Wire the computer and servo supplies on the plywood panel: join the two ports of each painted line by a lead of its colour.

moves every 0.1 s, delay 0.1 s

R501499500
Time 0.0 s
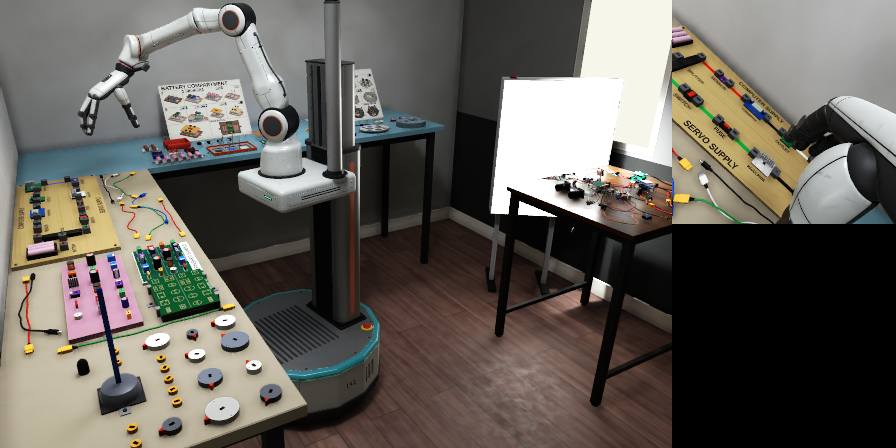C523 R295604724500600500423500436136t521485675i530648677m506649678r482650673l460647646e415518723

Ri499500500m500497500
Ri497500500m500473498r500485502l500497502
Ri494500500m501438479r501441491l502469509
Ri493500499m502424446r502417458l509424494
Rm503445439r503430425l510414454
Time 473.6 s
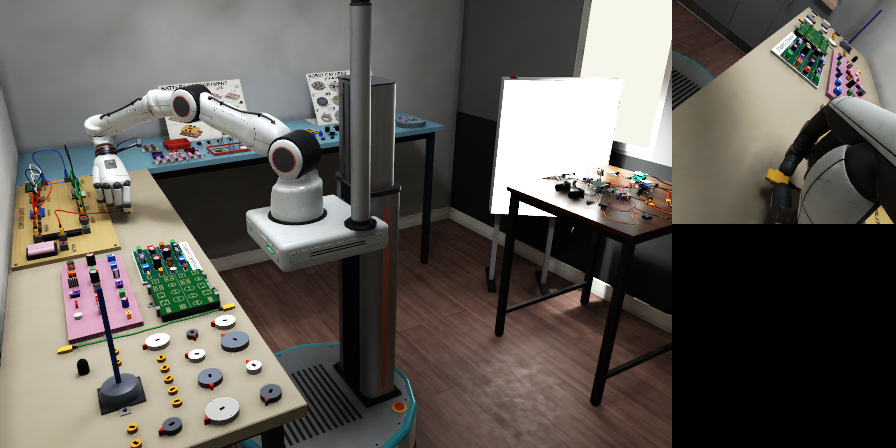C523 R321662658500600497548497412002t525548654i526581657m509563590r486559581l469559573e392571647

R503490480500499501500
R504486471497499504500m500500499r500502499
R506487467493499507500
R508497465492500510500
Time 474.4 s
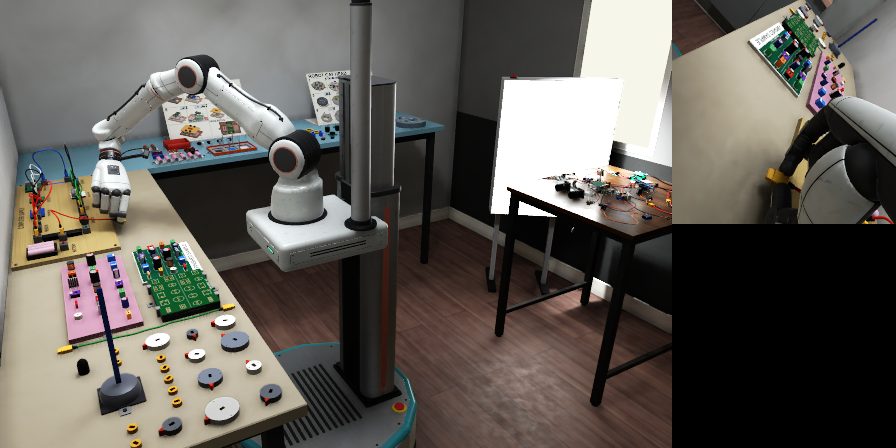C523 R325663632479597486547497412002t525549654i526581657m509564589r486561580l469560572e401549638

R502513494t501505499i501495498
R500508499502500495500t500502499i500498499
R499502500506500490500t500499500i500501500
R498500500507499488500
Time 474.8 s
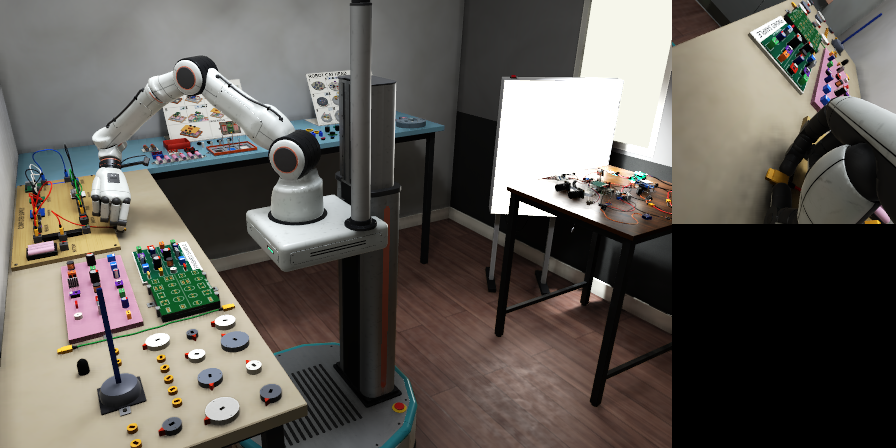C523 R325666632489599491547497412004t525547654i526582657m509564589r486561580l469560572e398552637

R499500499507499487500
R500499499507499487500
R500499499507499488500
R500500499507498488500
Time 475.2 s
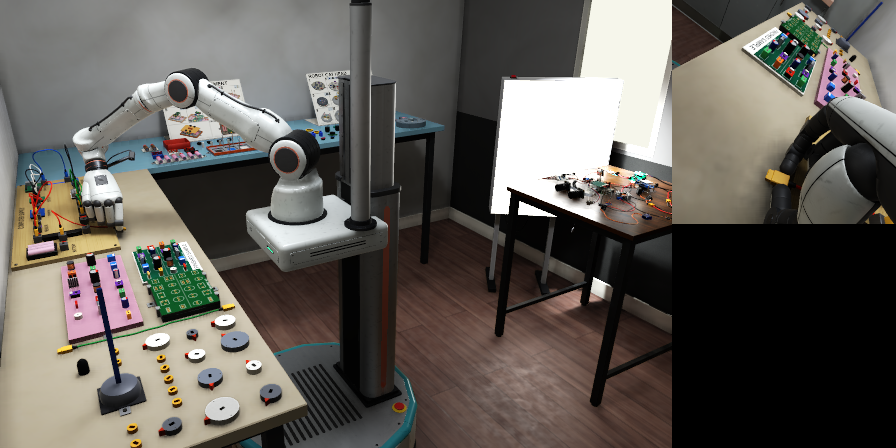C523 R325666632505600500548497412005t525547654i526582657m509564589r486561580l469560572e392561634

R500501500507498488500
R500501500505499493500i500499499
R501501500
R502501499i500498499r501500500l499500500
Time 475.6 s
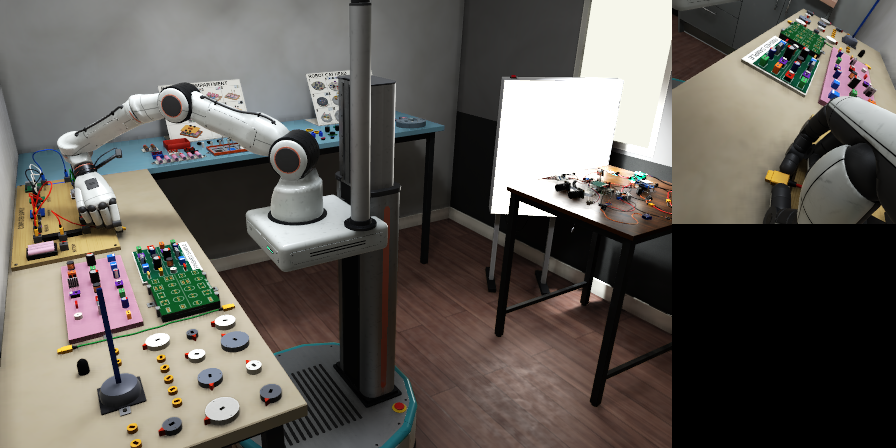C523 R325666632516598507549498413004t525547654i526582656m509564589r486561580l469560572e388568632

R501501499499500500500
Rt499501499
Ri500499500
Rt498502500m500498508r499497507l502497506
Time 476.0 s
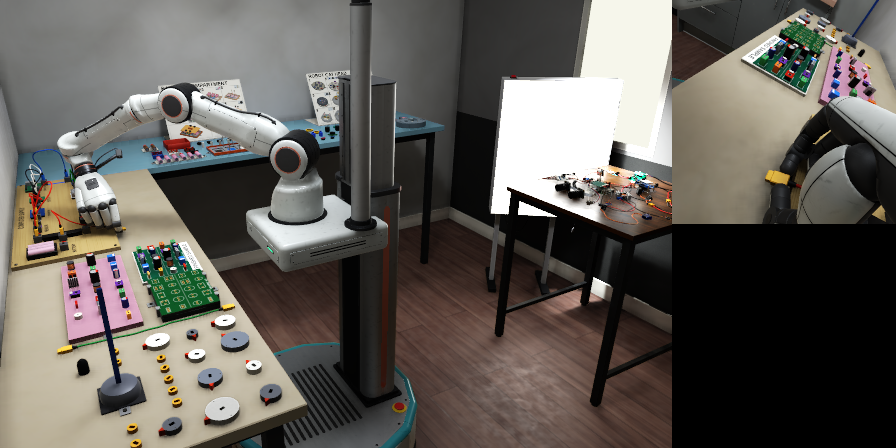C523 R325667632516598507549498413004t526547654i526582656m509564589r487561580l468559572e388568632

Rt499508498i501493497m500498514r499496512l502496511
Rt500515495i502487493m500499508r499498507l502498506
Rt501518492i503484490m500501499r500501498l501501499
Ri503484491m500500496r500501496
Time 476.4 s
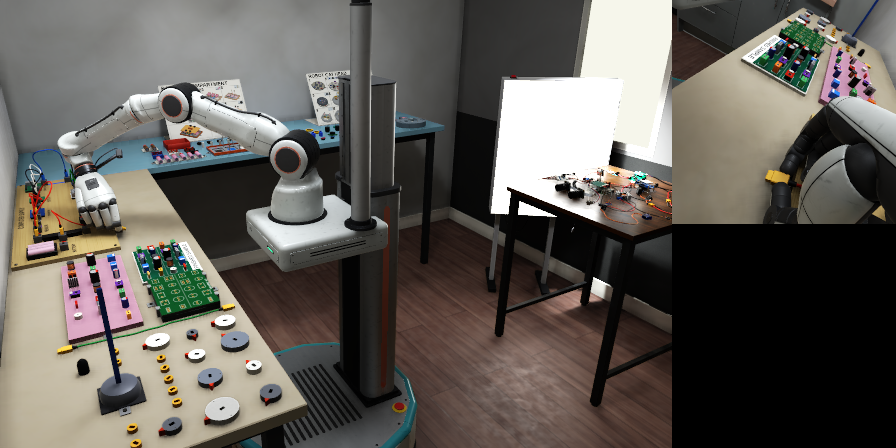C523 R325667632516598507549498413000t526550653i526580656m509562597r486559586l470557578e388568632

R502499498t501517493m500500496r500501496l501501497
R502496498500500500500m500500496r500501496l500501497
R502492498m500500496l500501497
R501489499m500501496r500501496l500501497
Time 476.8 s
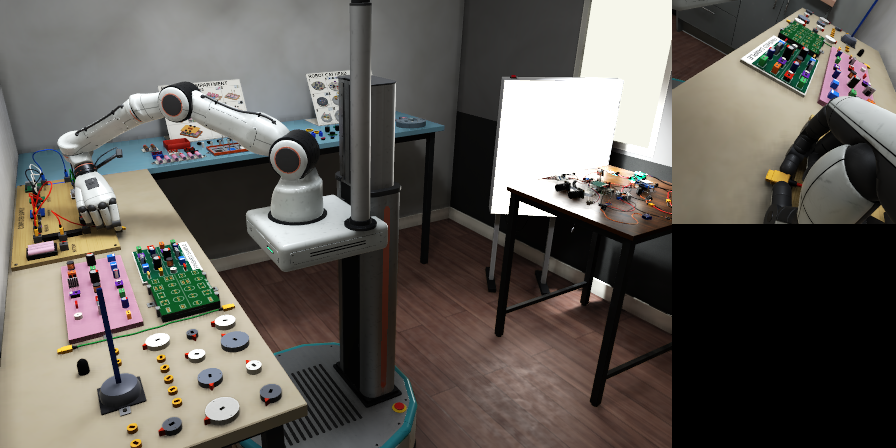C523 R325665632516598507549498413000t525550654i526580656m509562593r486560583l469558575e389567632

R501491500
Rm500502498r499501497l500501498
hold
hold
R500487497499500501500
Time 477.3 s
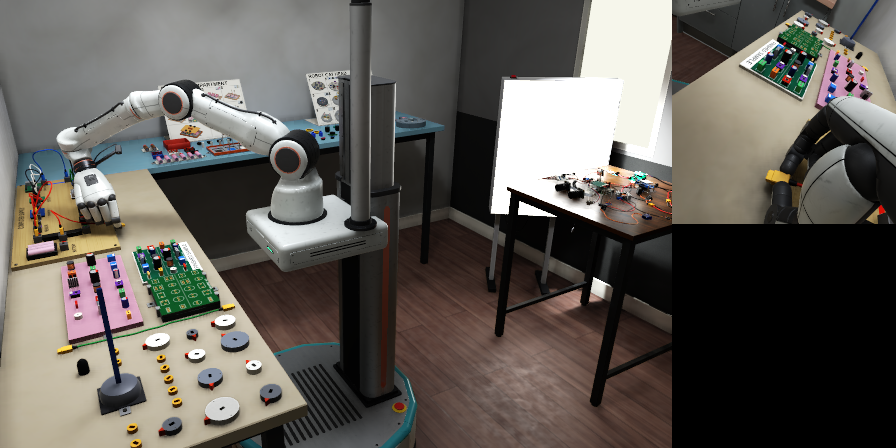C523 R325663632516598507549498413001t525550654i526581656m509564590r485560579l469559572e389566632

R499475495498500504500
R498468492496500508500
R497468489493500512500
R494471486491499514500
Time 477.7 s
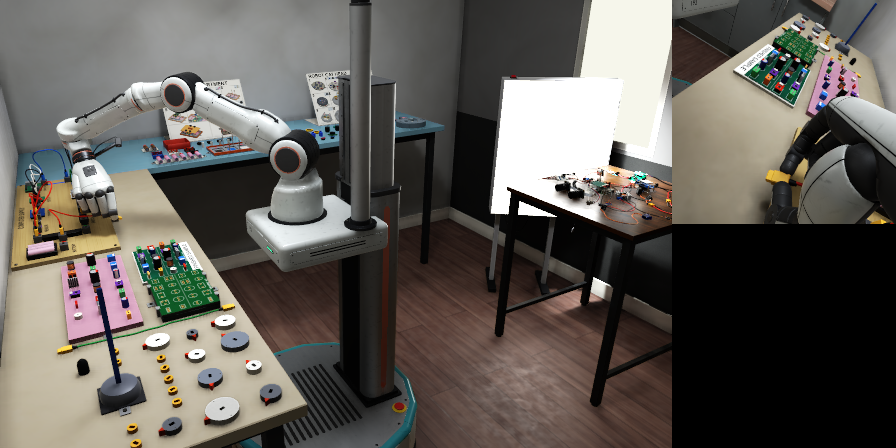C523 R324653629508600502549498413001t525550654i526581656m509564590r485560579l469559572e394555631

R493476484490499515500
R492482481490500516500
R492485481490501516500
R491486480490500516500
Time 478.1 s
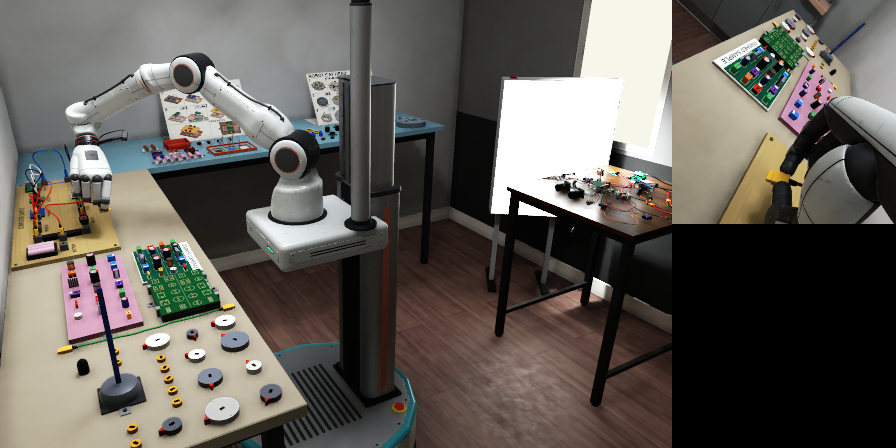C523 R319644621484598488550497414001t525550654i526581656m509564590r485560579l469559572e402544630

R490488480490500516500
R490490478490500517500
R490491479490500517500
R489493478491500517500
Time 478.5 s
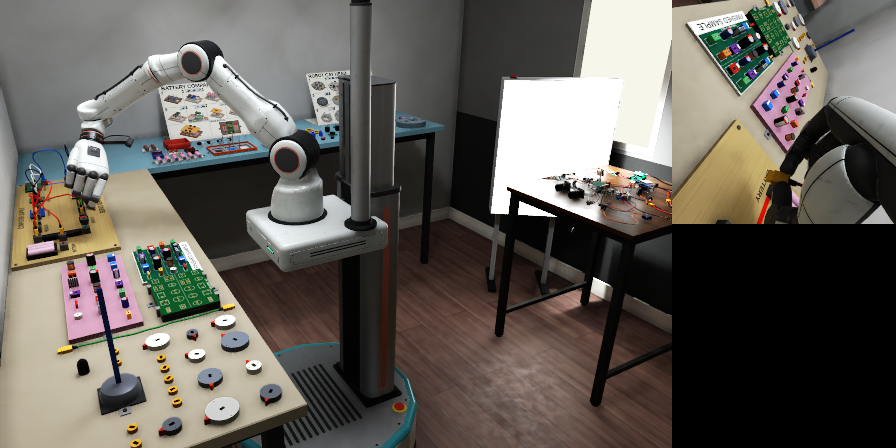C523 R312638609459587472551497414001t525550654i526581656m509564590r485560579l469559572e408538629

R488496478491500516500
R488499478491500516500
R488503478491501517500
R488510478491501517500
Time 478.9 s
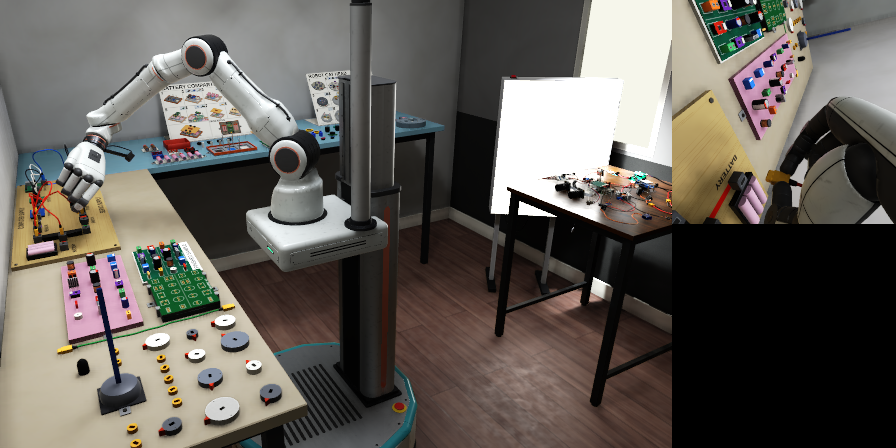C523 R305637599439570462551498414001t525550654i526581656m509564590r485560579l469559572e410536628

R488516479491500516500
R491524485493500514500
R496529491495501511500
R500525496496501506500
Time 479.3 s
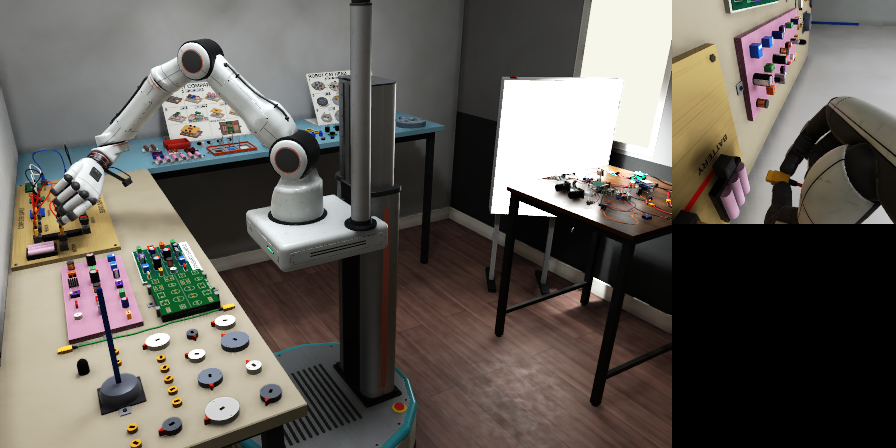C523 R300644592428554457551499414001t525550654i526581656m509564590r485560579l469559572e404541629

R502519499498500503500
R502509501
hold
hold
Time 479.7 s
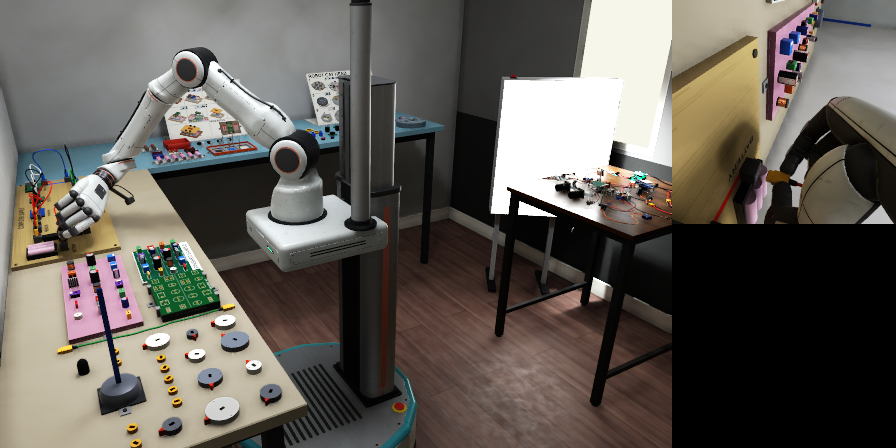C523 R300651592425549455551499414001t525550654i526581656m509564590r485560579l469559572e402544630

R501499499
hold
hold
R501502501
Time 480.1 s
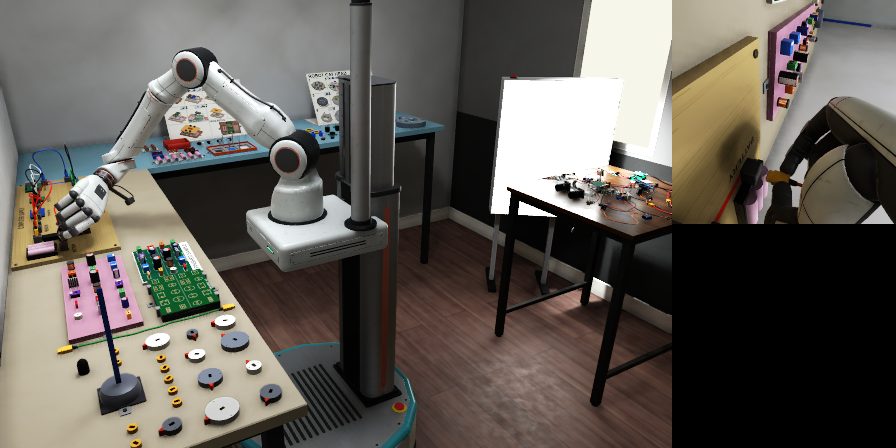C523 R300651592425549455551499414001t525550654i526581656m509564590r485560579l469559572e402544629

R501505501
R501504501
R501502500
R502503500
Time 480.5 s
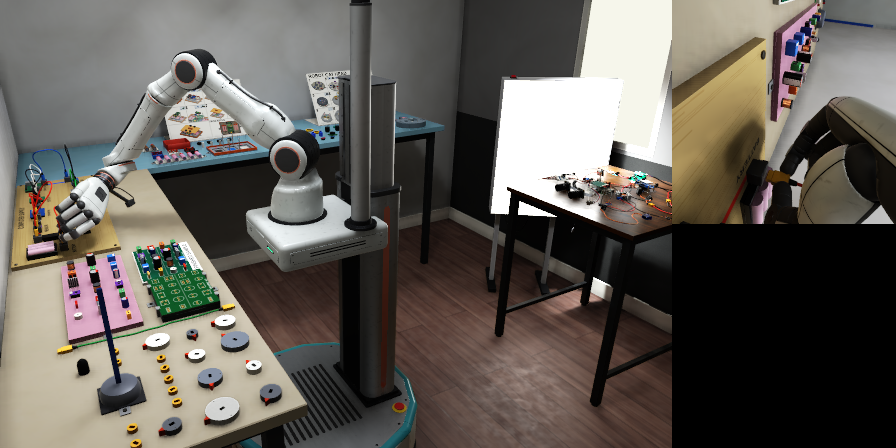C523 R300653592425549455551499414001t525550654i526581656m509564590r485560579l469559572e401546630

R502504499
R501503500
hold
hold
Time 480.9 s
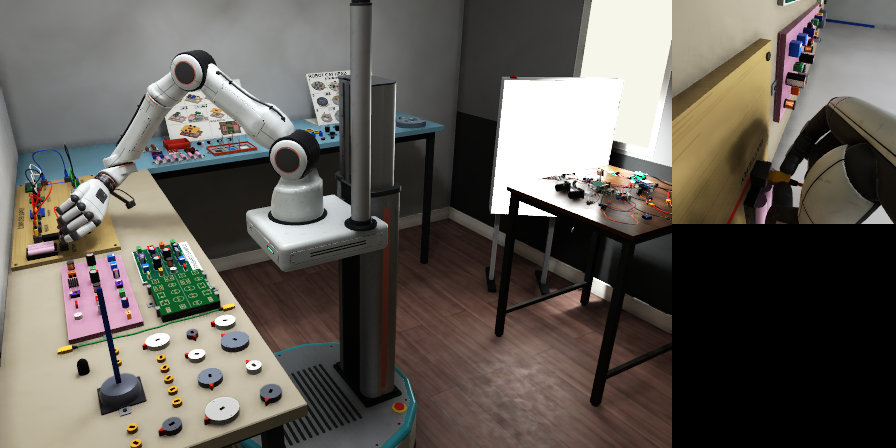C523 R300654592425549455551499414001t524550654i526581656m509564590r485560579l469559572e401546630

R502502500
R502503500
R500503500
R499502499t504516492m500500499r500501500
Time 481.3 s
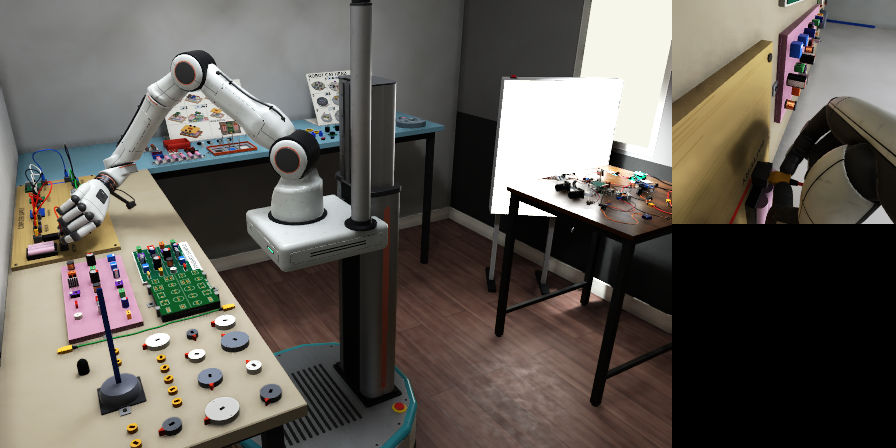C523 R300655592425549455551499414001t524550654i526581656m509564590r485560579l469559572e400546630

R501502499
R503502501
R501502500
R499502498
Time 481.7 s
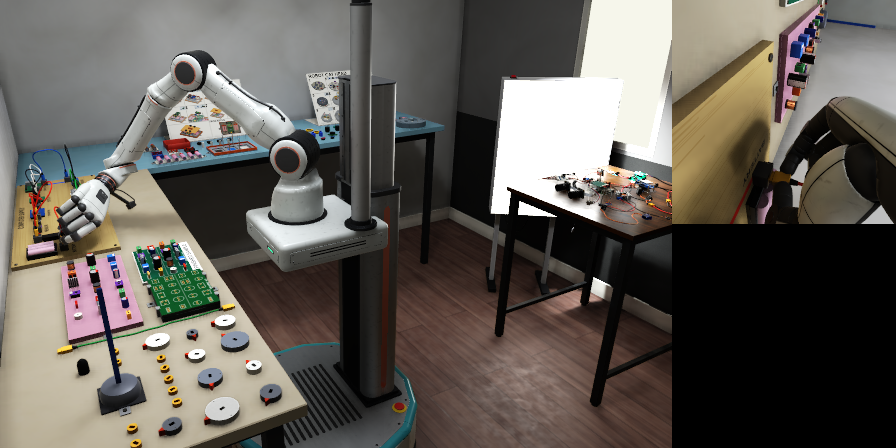C523 R300655592425549456551499414001t525550653i526581656m509564589r486561579l469559572e400546630

hold
R502502500
hold
hold
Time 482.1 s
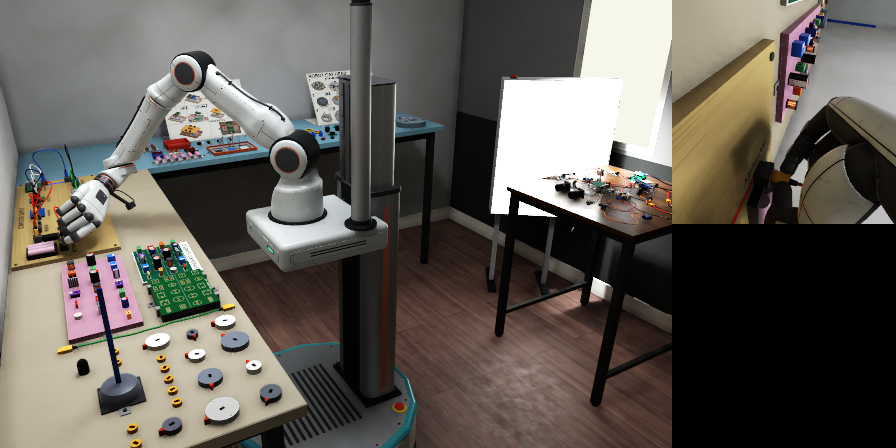C523 R300655592425549456551499414001t525550653i526581656m509564589r486561579l469559572e400547630

hold
R502502500
R502503501
R500503500
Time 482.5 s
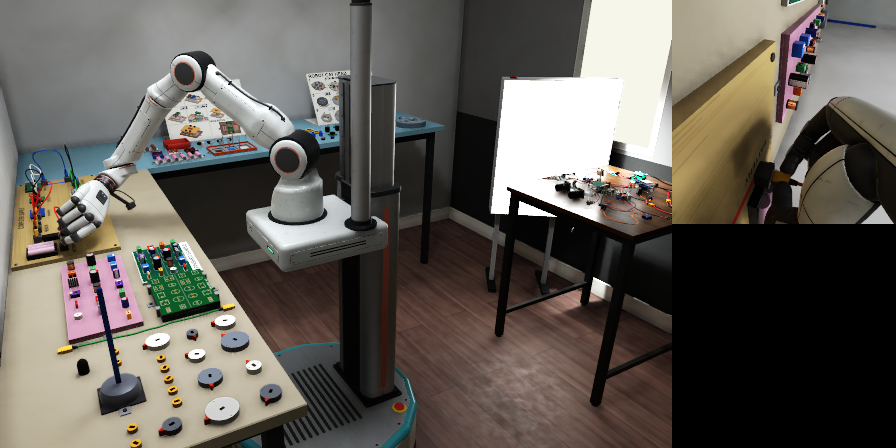C523 R300656592425549455551499414001t525550653i526581656m509564589r486561579l469559572e400547630

R499502498
R501502499
R503502500
R501502500
R499503499
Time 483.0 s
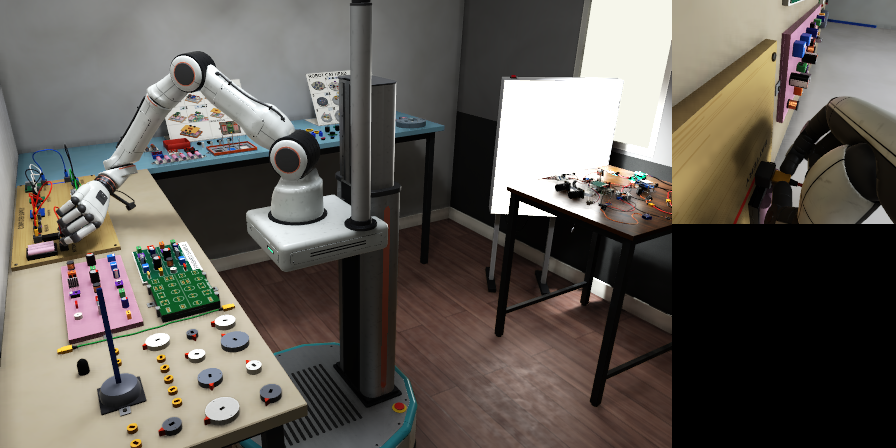C523 R300656592425549455551499414001t525550653i526581656m509564589r486561579l469559572e400547630

R500502499
R501502500
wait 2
Rt502508497i502492496
R501501500t501500500i500499500
Rt500499500i500501500
Rt500498500i500501500
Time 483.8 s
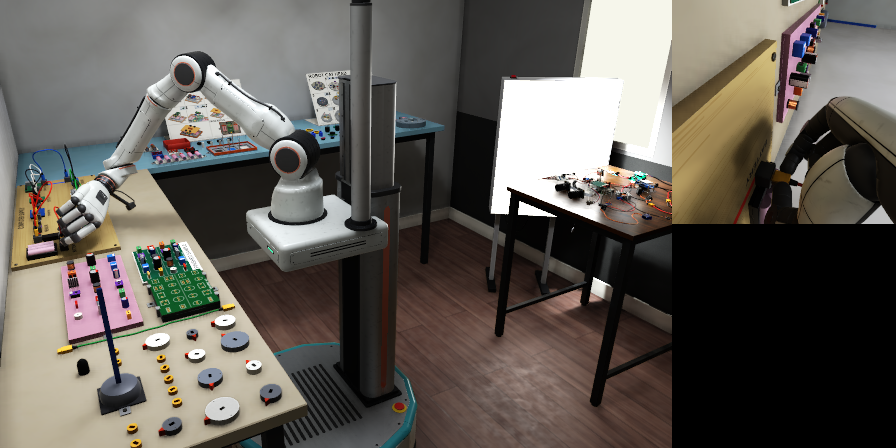C523 R300656592425550456551499414004t525548654i526582656m509564589r486561579l469559572e400547630

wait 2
Ri500500499
hold
R502498500
R508494504
R516488508500500499500
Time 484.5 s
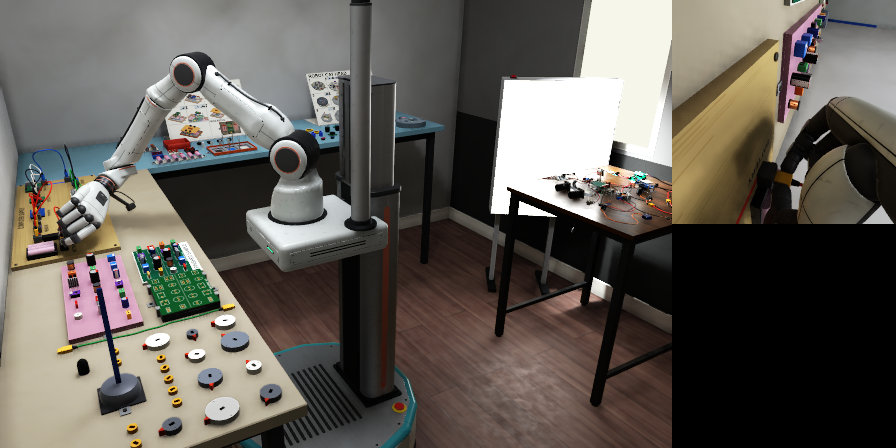C523 R301655593425550456551499414005t525547653i526583656m509564589r486561579l469559572e401546631

R523481510501500497500t500501500
R529476509502500495500t500498500i499504500m500498507r501499502l500499502
R535470509503500493500t500497501i499505501m500499508r501497509l500497508
R540467506503500491500i499505501m500499508r500498506l500498505
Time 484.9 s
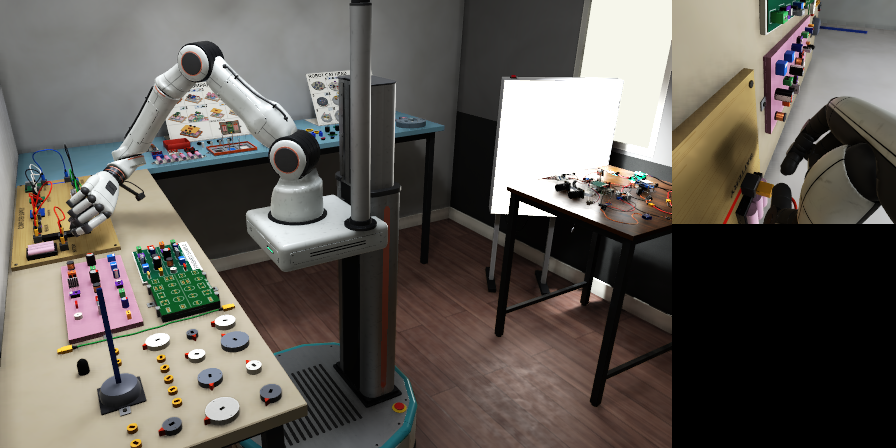C523 R311648597428554457550498413006t525547653i525585655m509563593r486560581l468559573e411535630

R544468500504501489500m499500509r499499504l501498508
R546473493504501489500m500500503r500497505l502499506
R546480485504500489500m500500503r500497505
R546484480504500489500m500500503r500498504l501500502
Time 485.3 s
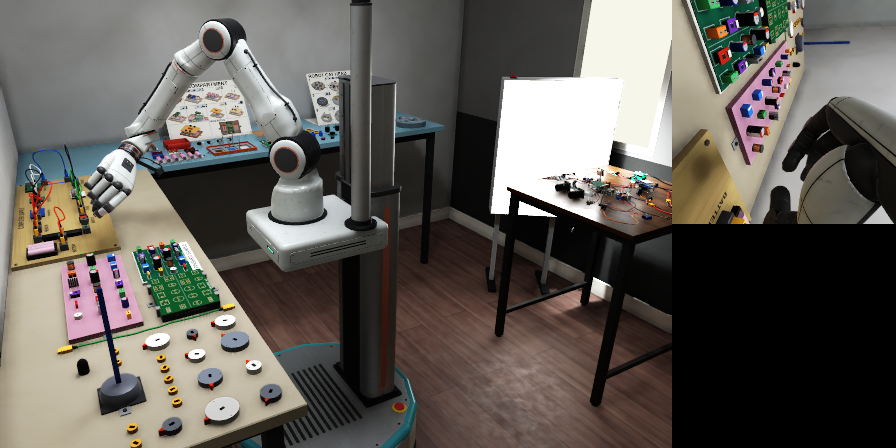C523 R331636597436566462548496412010t525544654i525589656m509562601r486556589l470556583e429522624

R546487477503500489500m500499504r500501502l500500501
R544490476503500490500m500500503r500501502
R539493478502499493500m500500502
R531494482500499496500r500501501
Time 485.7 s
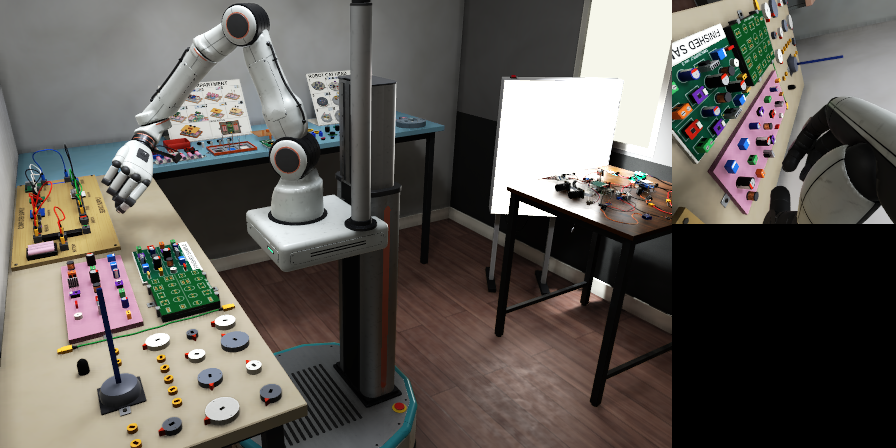C523 R350631588445577467546495412010t525545654i525589657m509561604r486556593l470556584e446515617

R518497490
R506499496
R500500500500499499500
R500500500500499499500
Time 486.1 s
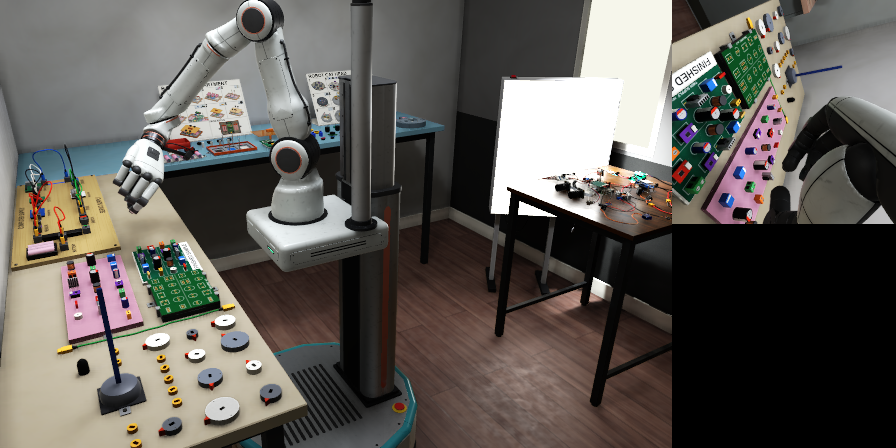C523 R357631584447578467547494412009t525545654i525589657m509561605r486557593l470556584e450514616

hold
hold
hold
B500496500
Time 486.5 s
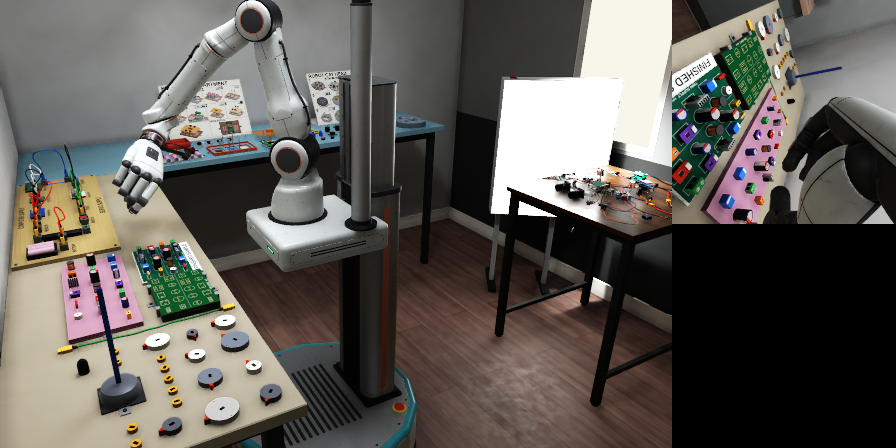C523 R357631584448579466547494412009t525545654i525589657m509561605r486557593l470556584e449514616

B499484500
B498469500
B497456500
B497449500
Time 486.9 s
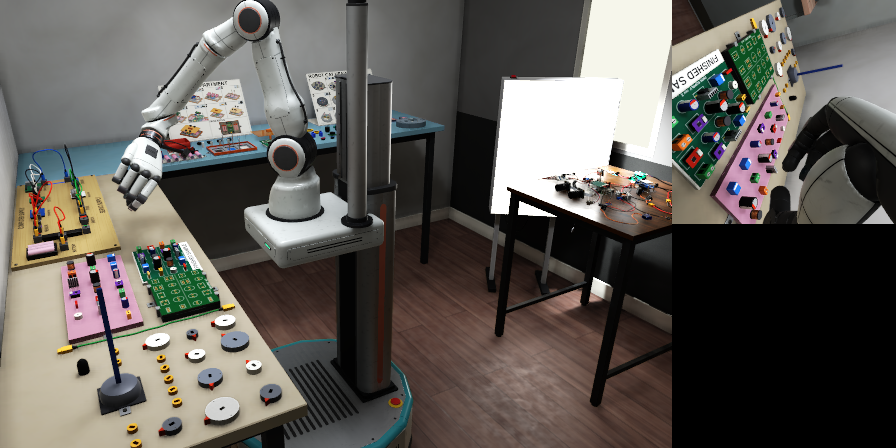C523 R351631598448579467547494412009t525545654i525589657m509561605r486557593l470556584e444514627

B497447500
B497450500
B497459500
B498475500
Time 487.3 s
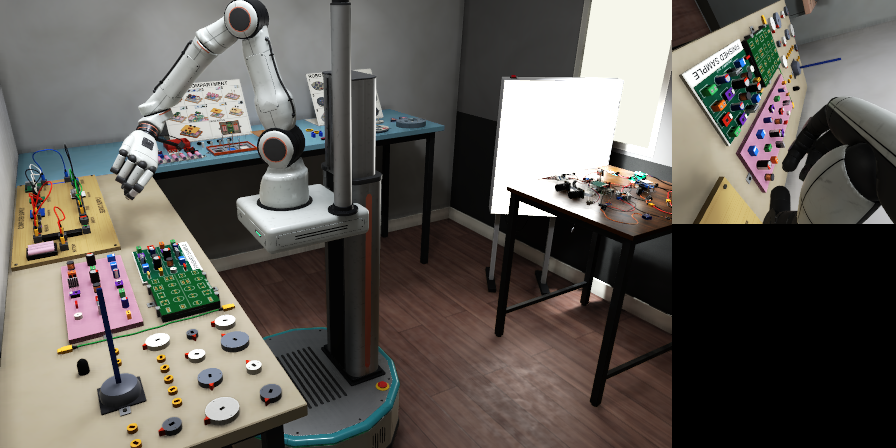C523 R343631615448578466547493412009t525545654i525589657m509561605r486557593l470556584e435514647

B499489500
hold
hold
hold
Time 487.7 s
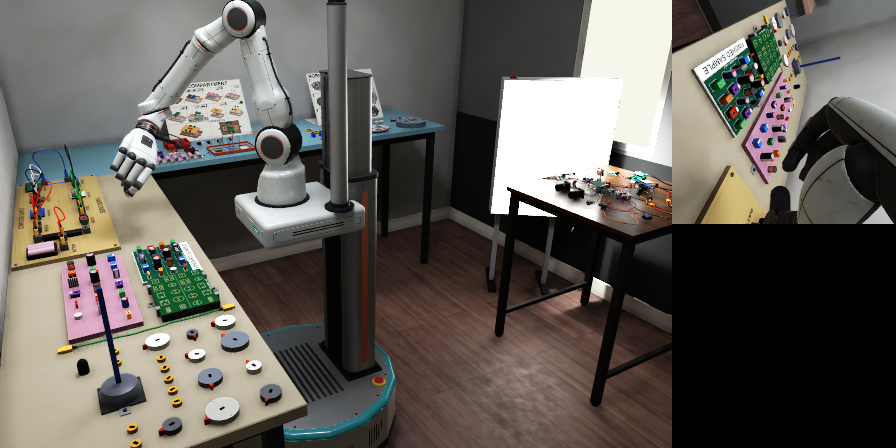C523 R342631617448578466547493412009t525545654i525589657m509561605r486557593l470556584e434514649

hold
hold
hold
hold
R510500490
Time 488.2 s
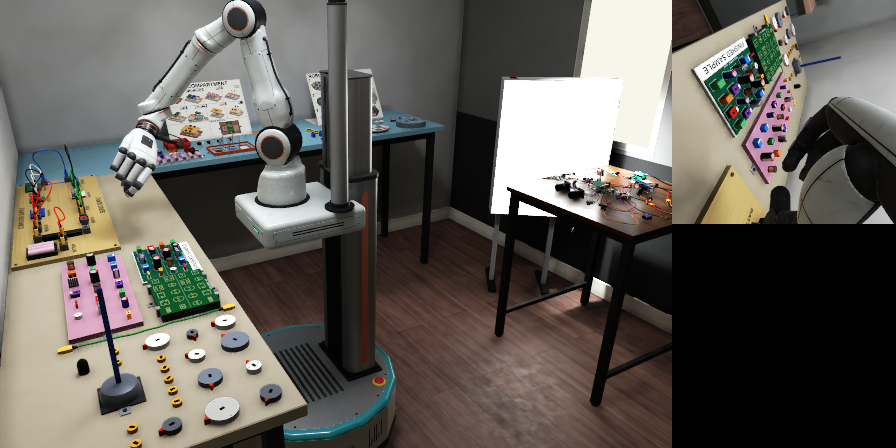C523 R342631617448578466547494412009t525545654i525589657m509561605r486557593l470556584e434514649

R520500480500499499500
R527500472501499497500
R531501467502499496500
R533501464502498495500
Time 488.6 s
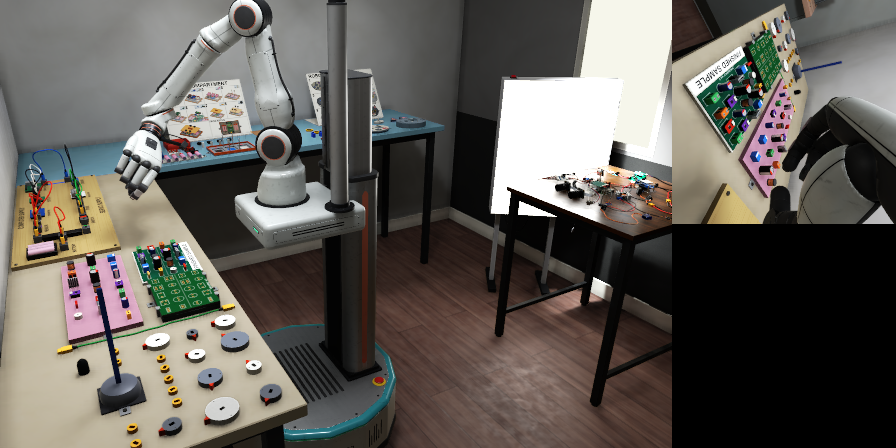C523 R351631608450580467547493412009t525545654i525589657m509561605r486557593l470556584e443512646

R535500463502497494500
R535500463501497494500
R535501462501498494500
R534501462502498494500
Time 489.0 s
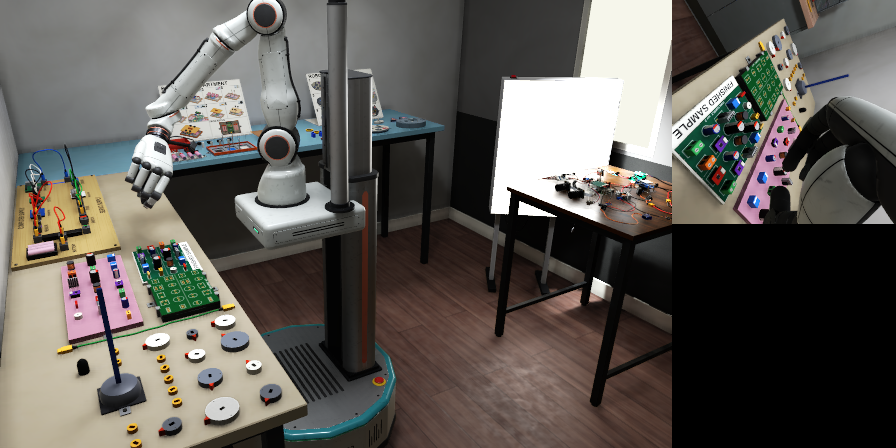C523 R367632592458585469549493413009t525545654i525589657m509561605r486557593l470556584e454512645

R534501462501497494500
R533500462501497494500
R531500461501498494500
R531500460500498494500
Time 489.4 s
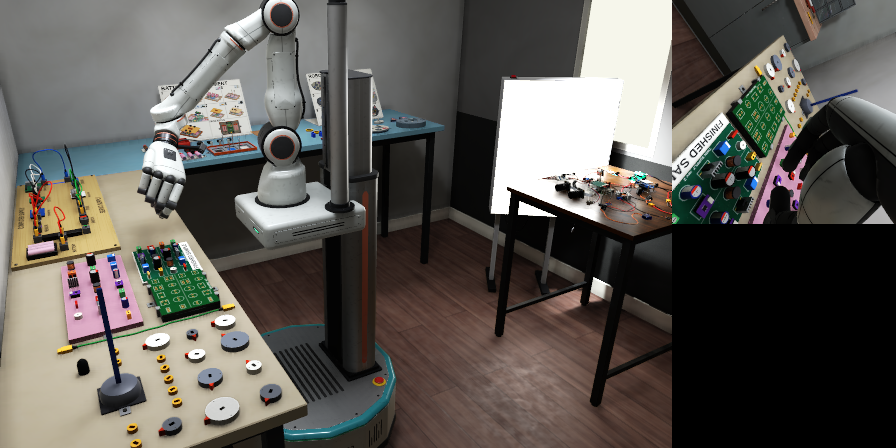C523 R384633573467590473551493414009t525545654i525589657m509561605r486557593l470556584e459512647

R532501459500498494500
R532502460500499495500
R532503460499499496500
R533503462498500497500
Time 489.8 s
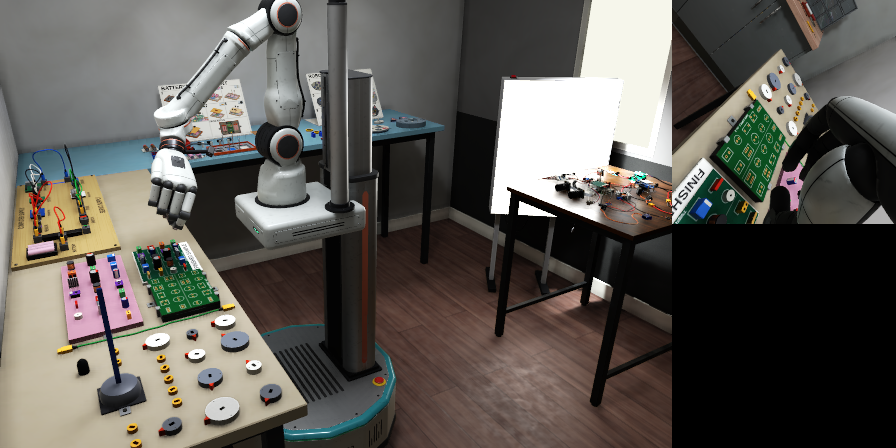C523 R398634556473593475552492415009t525545654i525589657m509561605r486557593l470556584e458512648

R533504462498501497500
R534505462498501498500
R534506463497501499500
R535508465496502499500
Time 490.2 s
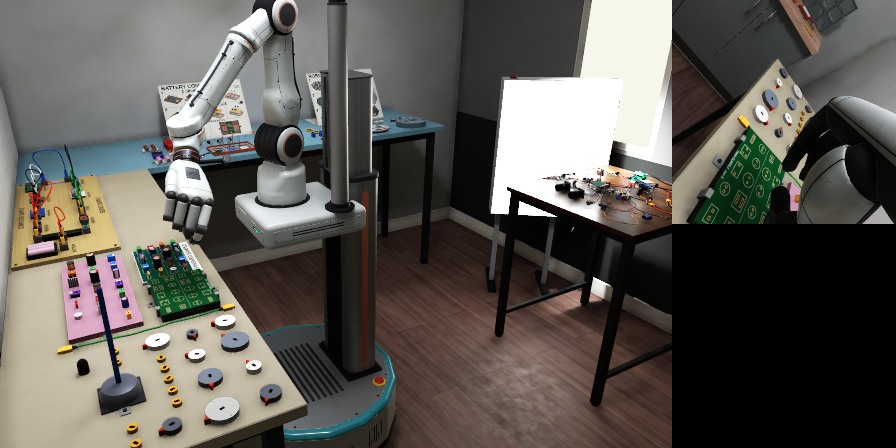C523 R413637539475594475549490414009t525545654i525589657m509561605r486557593l470556584e454512646

R536509466496503500500
R534511471497504500500
R531512477497504500500
R525517480498503500500
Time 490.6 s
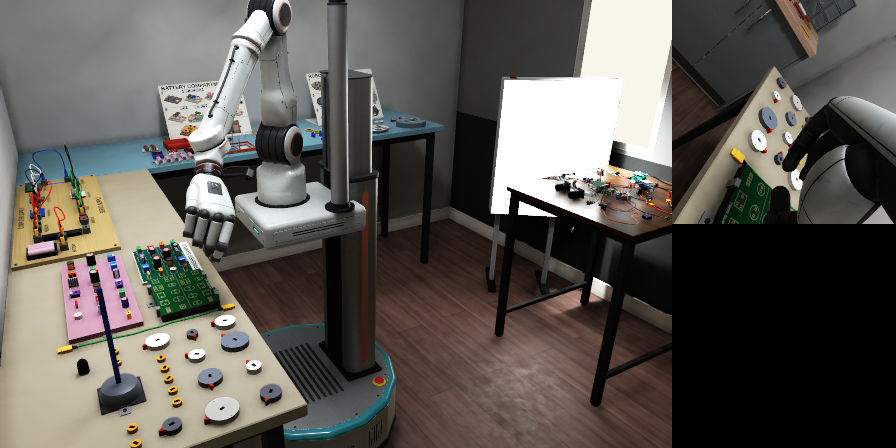C523 R427642527473593475545489411009t525545654i525589657m509561605r486557593l470556584e452512639

R519522483500502500500
R512523485500501499500
R507519487500500499500
R503512492
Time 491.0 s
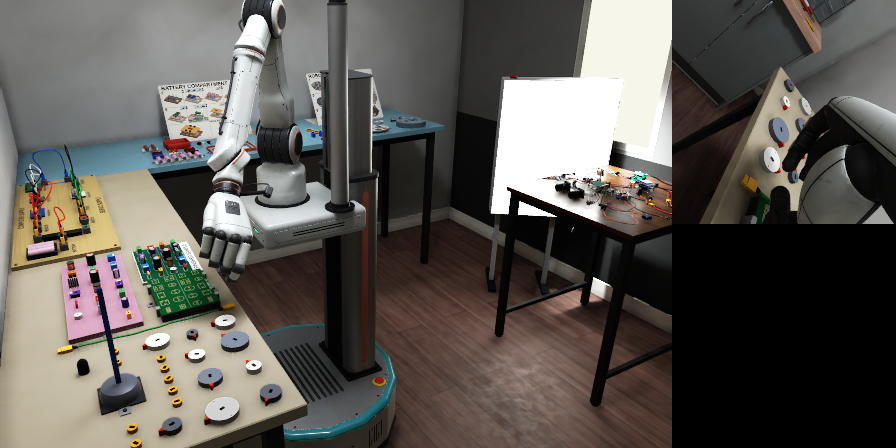C523 R435652519473593477542490410009t525545654i525589657m509561605r486557593l470556584e449514626

hold
R500499500
hold
hold
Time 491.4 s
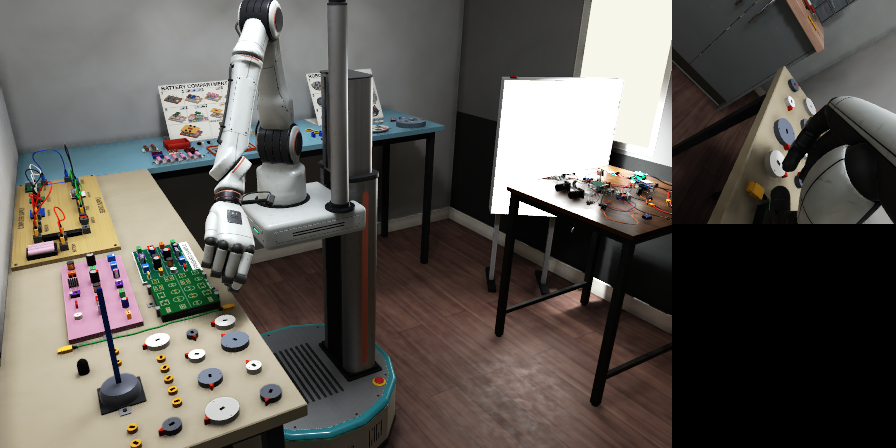C523 R436653519473593476542489410009t525545654i525589657m509561605r486557593l470556584e449514625

hold
hold
R499499501
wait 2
R498509500
R498518499501500499500
R497523499
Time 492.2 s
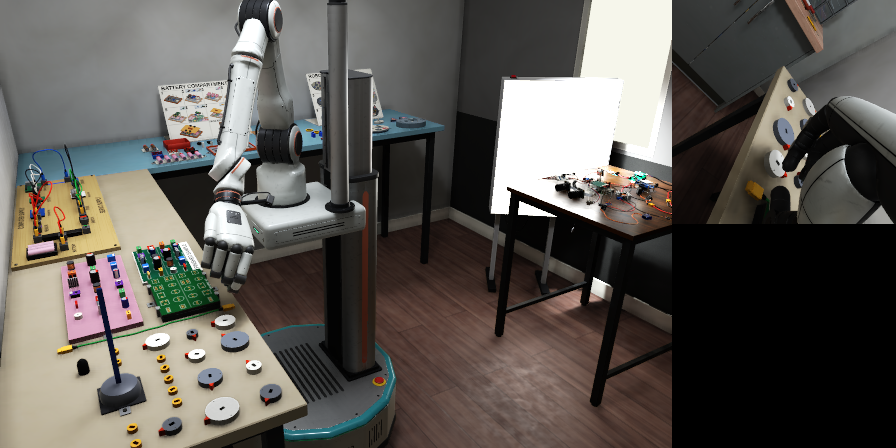C523 R435656518473593477542489410009t525545654i525589657m509561605r486557593l470556584e447515620

R497521500
R498518501
R498512501
R499506501
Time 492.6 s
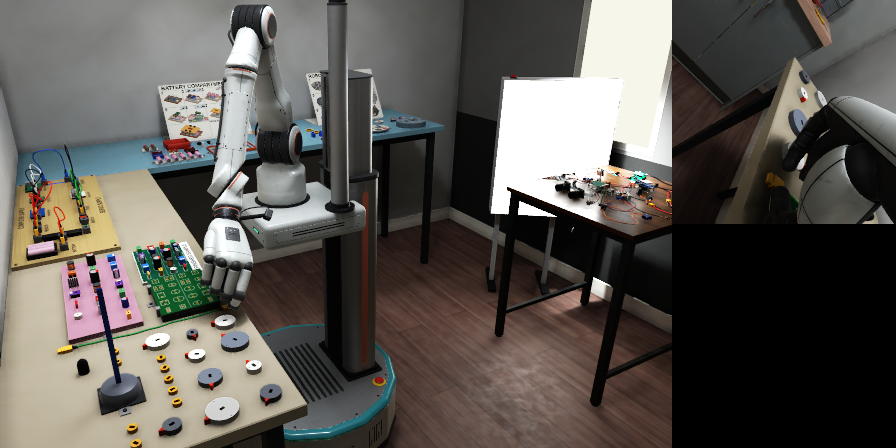C523 R434665518474594477542490410009t525545654i525589657m509561605r486557593l470556584e445518612

hold
Rt499500500
hold
Rt499502500i500497500
Rt500501500i500498500
Rt501504499i501496499m500500497r499500497l501500497
Rt501506498i501494497m500499495r500500496l501501496
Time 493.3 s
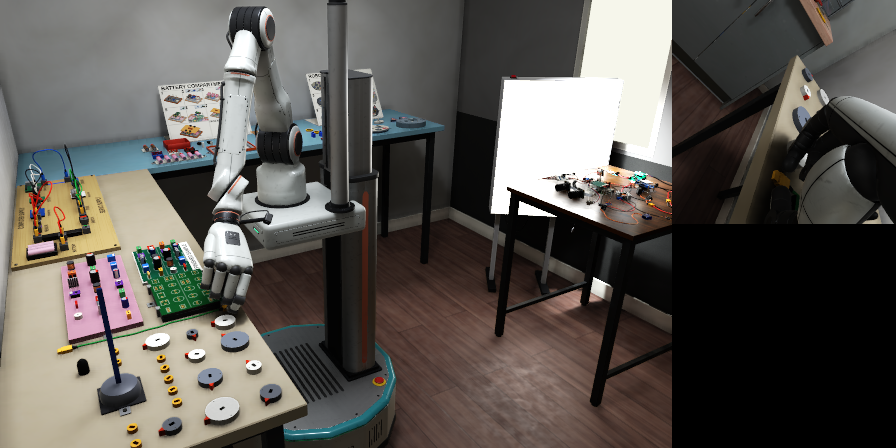C523 R434666518474594477542490410007t524546654i525587656m509561605r486557593l470556584e445519612

Rt501506498r500500496
Rt500505498i500496498m500500495r500500496l501501496
Ri500497499m500500495r500500496
Rr500501496l500501497
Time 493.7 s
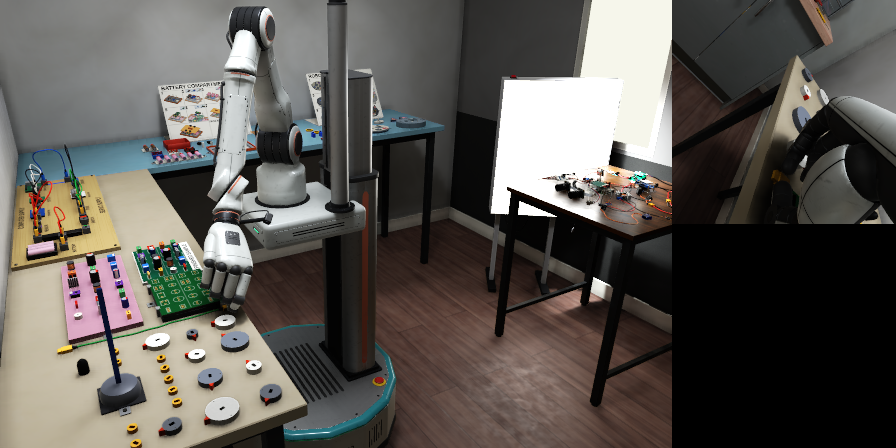C523 R434666518474594477542490410000t525551653i526583654m509561599r486557588l470557579e445519612

Rt500504499i501496499m500500496r500501496l500501497
R499496501m500500496r499501496l500501497
R499491502i501495499m500500496r499501496l500501497
R500486501t500505499m500501497l500501497
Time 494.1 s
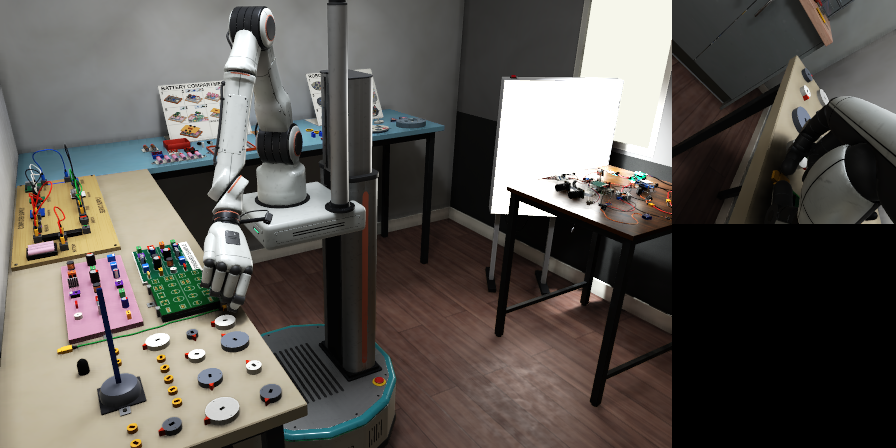C523 R434664518474594477542490410000t525553653i526580654m509561592r486558582l469559575e445518614

R500484501t500503500m500502498r500502498
R500489501t500503500i500498500m500502498r500502498
R500496501t499498502i499502503m499500515r500498513l501496511
Rt499501502i499499503l501496512
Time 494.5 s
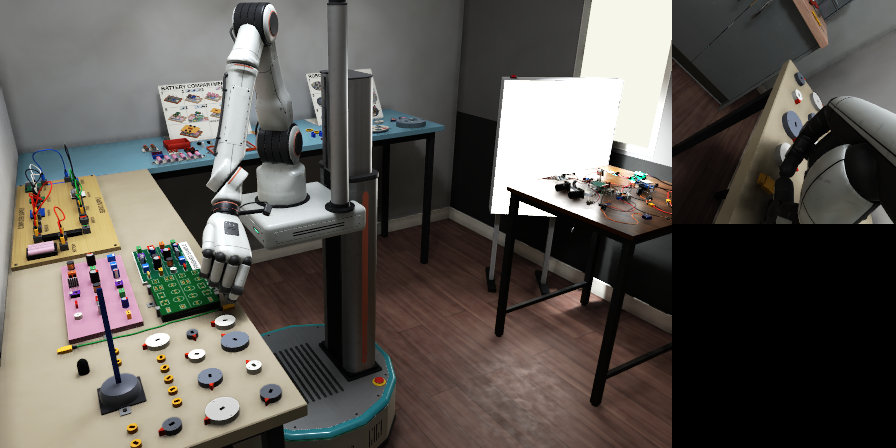C523 R434660518474594477542490410000t525556653i526578655m509562593r486558583l469558575e446516618

Rt500502502i500498502
Rt500504501i501495500
Rt500500499i500498499
R499494500t500498499i500500499
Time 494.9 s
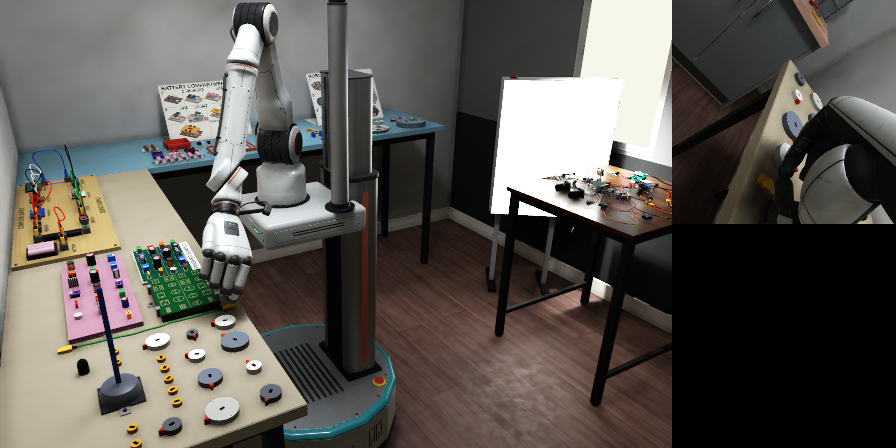C523 R434660518474594477542490410000t525558655i527577657m509562605r486557594l470555585e446516618

R496483499499499500500t500495500i499504500
R491479496499498500500t500493501i499506500
R484485493500496499500t500493501i499507500
R479492489501494497500t500496500
